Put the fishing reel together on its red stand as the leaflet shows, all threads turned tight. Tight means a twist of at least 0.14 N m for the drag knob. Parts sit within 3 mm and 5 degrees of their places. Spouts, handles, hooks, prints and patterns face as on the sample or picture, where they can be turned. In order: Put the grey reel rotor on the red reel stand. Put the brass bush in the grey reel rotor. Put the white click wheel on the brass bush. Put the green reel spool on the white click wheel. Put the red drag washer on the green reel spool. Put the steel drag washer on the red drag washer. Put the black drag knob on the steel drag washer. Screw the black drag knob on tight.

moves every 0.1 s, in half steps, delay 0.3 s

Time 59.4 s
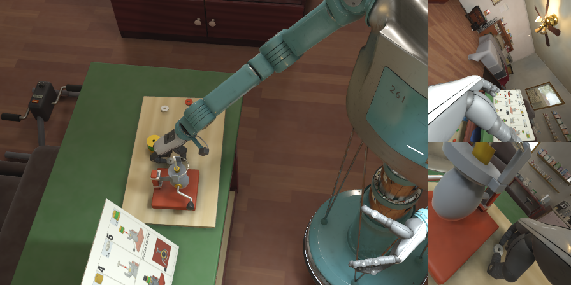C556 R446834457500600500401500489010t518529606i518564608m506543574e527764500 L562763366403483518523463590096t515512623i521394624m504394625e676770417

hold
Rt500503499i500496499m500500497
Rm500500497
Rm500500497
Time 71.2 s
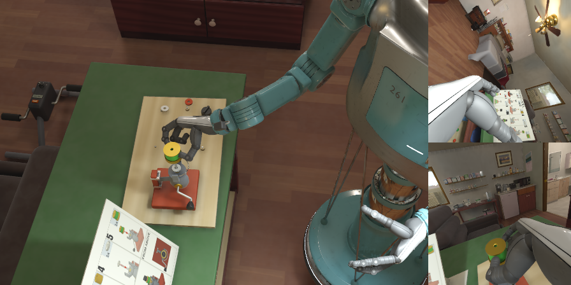C556 R456782432444559441428500569021t516521607i517570608m506545563e549775493 L562763366403483518523463590096t515512623i521394624m504394625e676770417

R500540500
R502546501
R500546500e507502504
R500536500
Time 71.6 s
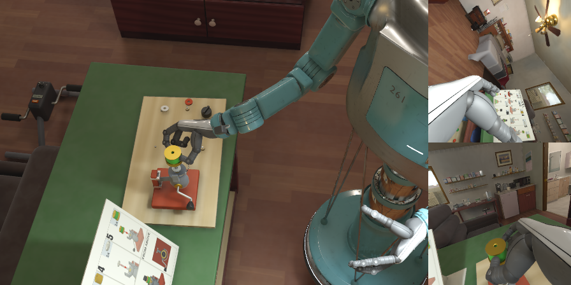C556 R456788432444559441428500569021t516521607i517570608m506545563e551776493 L562763366403483518523463590096t515512623i521394624m504394625e676770417

R500524500
R500514500
hold
hold
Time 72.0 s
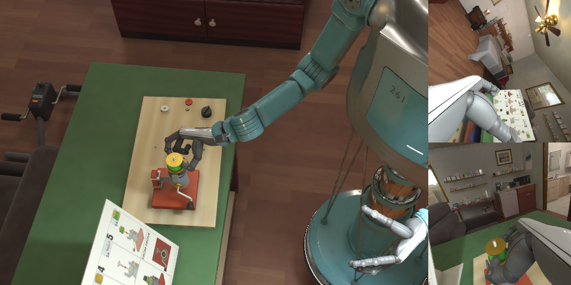C556 R456795432444559441428500569021t516521607i517570608m506545563e552776493 L562763366403483518523463590096t515512623i521394624m504394625e676771417

hold
Rt500503499i501496498
Rt499500500i500499500
Rt500499500i500501500
R500500500t500498500i500502500
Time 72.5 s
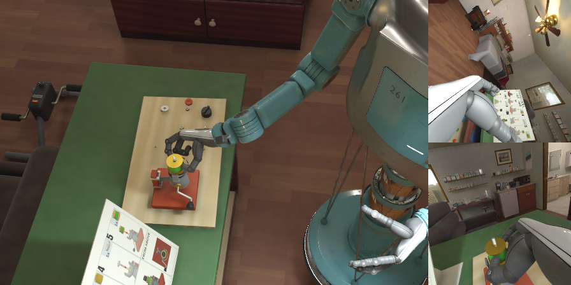C556 R456796432444559441428500569021t517521607i517570608m506545563e552776493 L562763366403483518523463590096t515512623i521394624m504394625e676771417

Rt500497500i500503500
Rt499495500i499506500m500499502
Rt498492504i498509503m500499506
Rt499494503
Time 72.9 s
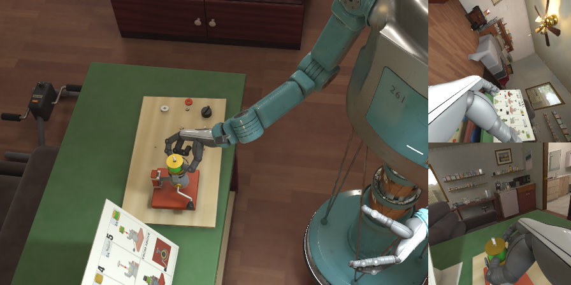C556 R456796432444559441428500569024t517520607i517572608m506545563e552776493 L562763366403483518523463590096t515512623i521394624m504394625e676771417

Rm500500506
Rm500500506
hold
R499498502m500500503
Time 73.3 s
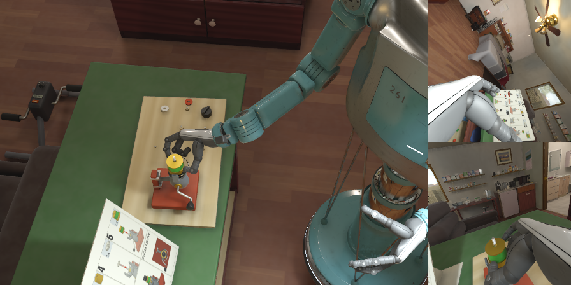C556 R456796432444559441428500569035t515513610i515581611m506544569e552776493 L562763366403483518523463590096t515512623i521394624m504394625e676771417

R499490502
R499476502m500500501
R499452502
R500428509501498498500e479494510
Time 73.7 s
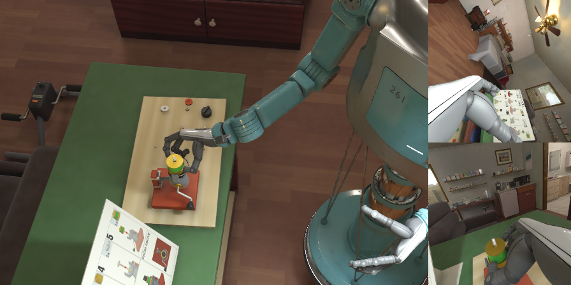C556 R456795432444559441428500569035t516512610i515581611m506544573e552776493 L562763366403483518523463590096t515512623i521394624m504394625e676771417

R500440531508494493500e472490533
R498482566519488485500e474484565
R499520589523482480500e479478588
R499538593525482481500e485472593
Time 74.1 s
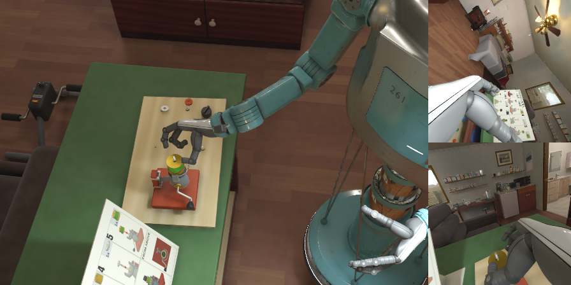C556 R456783435447561442426500568035t516512610i515581611m506544574e549775496 L562763366403483518523463590096t515512623i521394624m504394625e676771417

R499544591525482481500
R498546590525482481500
R498548590527484482500
R500548589528484485500
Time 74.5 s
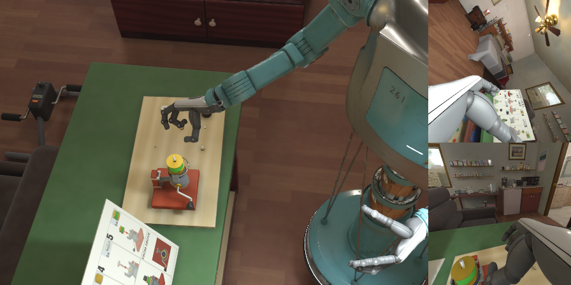C556 R456790454463578449418500558035t516512610i515581611m506544574e545769515 L562763366403483518523463590096t515512623i521394624m504394625e676771417

R500548589528484485500
R499550589528482485500
R499548587527482486500e489454550
R499548587529484487500e488454543
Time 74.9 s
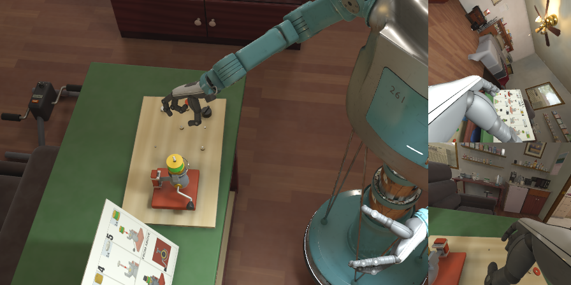C556 R457801474479590462412500547035t516512610i515581611m506544574e544761529 L562763366403483518523463590096t515512623i521394624m504394625e676771417

R499548587530484488500
R501550588529484490500
R502548581527484491500
R501540570524486492500
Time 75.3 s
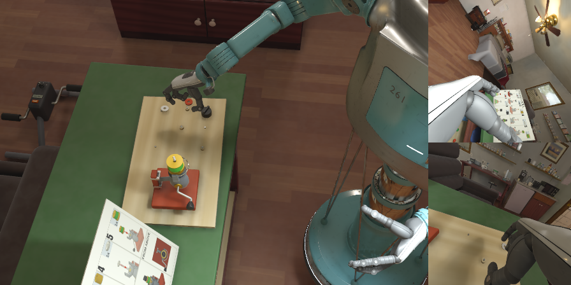C556 R457812493492598479406500535035t516512610i515581611m506544574e542752538 L562763366403483518523463590096t515512623i521394624m504394625e676770417

R500532554519490494500
R501522538515492496500
R502514523
R499506511
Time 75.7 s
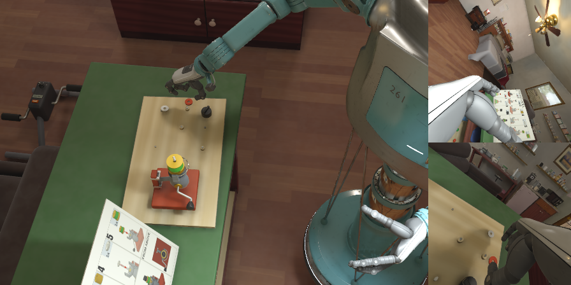C556 R458821509499600496403500526035t516512610i515581611m506544574e540748542 L562763366403483518523463590096t515512623i521394624m504394625e676770417

hold
hold
hold
R501514498t500505496i501495496
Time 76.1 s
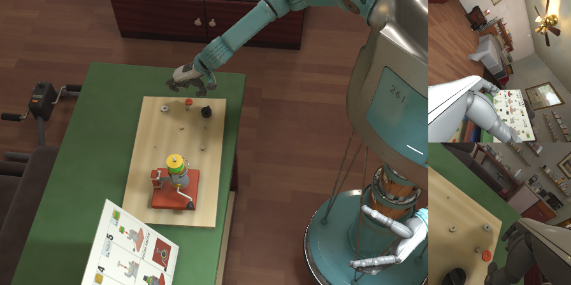C556 R458822512500600500403500524035t516512610i515581611m506544574e540747542 L562763366403483518523463590096t515512623i521394624m504394625e676770417

R503530499
R502542501
R500544500t500502499
R501538498t500504499i500497499m500500498
R500526500t500501500i500499500m499500500
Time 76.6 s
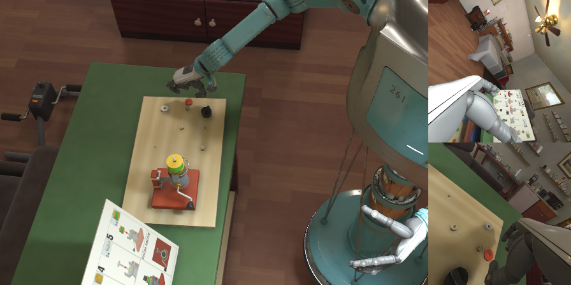C556 R458827512500600499403500524028t516517607i516577608m506544574e541750539 L562763366403483518523463590096t515512623i521394624m504394625e676770417

R500514500t500502500i500497500m500500499
Rt501499501i500500501m500500501
hold
hold
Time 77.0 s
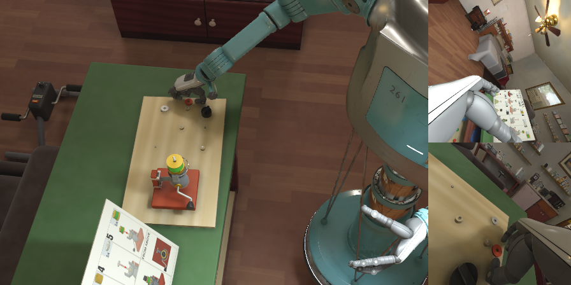C556 R458834512500600500403500524025t516520606i516575607m506544573e541754536 L562763366403483518523463590096t515512623i521394624m504394625e676770417

Rt500504500i500495500
hold
hold
Rt500502500i500495500
Rt501503500i501495501
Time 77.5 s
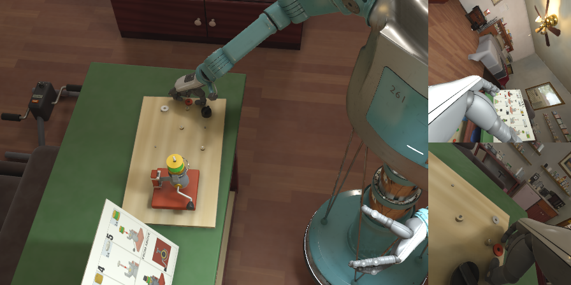C556 R458834512500600500403500524023t517520607i517572608m506544574e541754536 L562763366403483518523463590096t515512623i521394624m504394625e676770417

hold
Rt501503500i501495500
Rt500503500i500495500
Rt500503500i500495500
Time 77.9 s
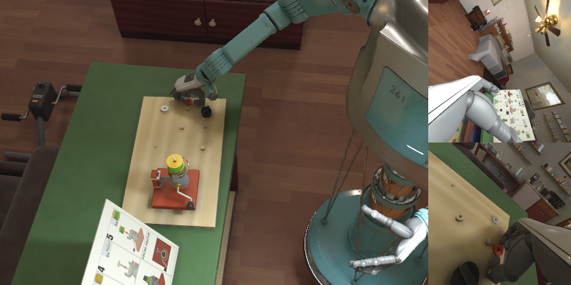C556 R458834512500600500403500524016t517524607i517567608m506544574e541754536 L562763366403483518523463590096t515512623i521394624m504394625e676770417

Rt500503500i500495500
Rt500500499i500499499
Rt500502498i500497498m500500499
Rt500503498m500500497
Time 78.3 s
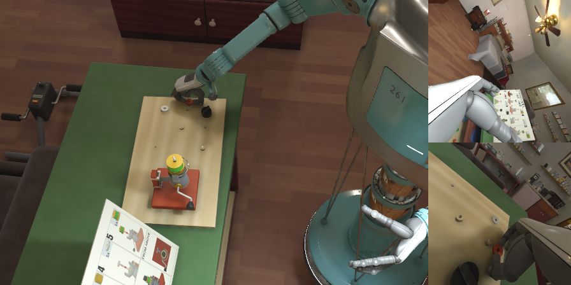C556 R458834512500600500403500524011t517527607i518562608m506544574e541754536 L562763366403483518523463590096t515512623i521394624m504394625e676770417

Rt501504499i501496499
Ri501495498m500500497
Rt500504498i501494498m500500497
Rm500500497
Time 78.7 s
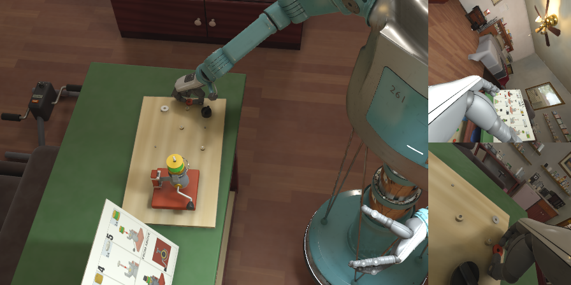C556 R458834512500600500403500524010t517528607i518562608m506544572e541754536 L562763366403483518523463590096t515512623i521394624m504394625e676770417

R500498500
R500484500500498500500m500500497
R499464497e494476521
R500436482500496500500e488464528
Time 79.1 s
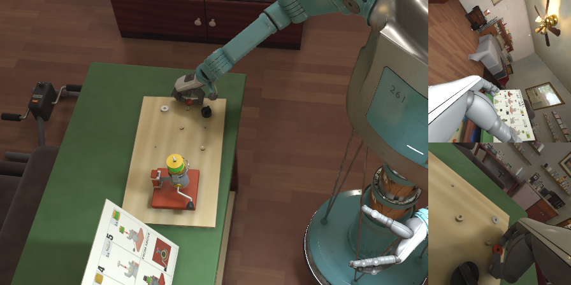C556 R458834512500600500403500524009t517529607i518562608m506544569e541753536 L562763366403483518523463590096t515512623i521394624m504394625e676770417

R498418463500492500500m500500497e485460526
R497418438501490498500
R498430419501488498500
R497440407500488500500i501493497m500501498
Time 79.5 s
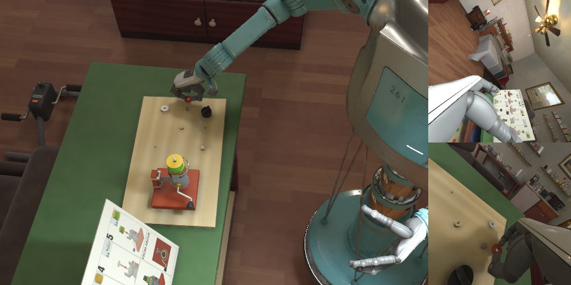C556 R458824509500600500402500522009t518529607i518562609m506544566e539747542 L562763366403483518523463590096t515512623i521394624m504394625e676770417

R499448403500488500500
R498450401500488500500
R498450401500488500500
R496450400500488500500
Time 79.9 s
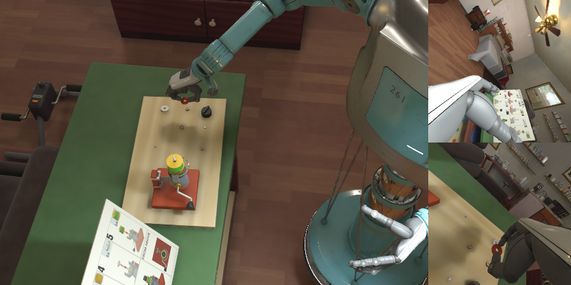C556 R457809492500600500401500513009t518529607i518562609m506544563e533746538 L562763366403483518523463590096t515512623i521394624m504394625e676770417

R497452398498488499500
R498452401498488499500
R498452401498488499500
R498452401500488500500
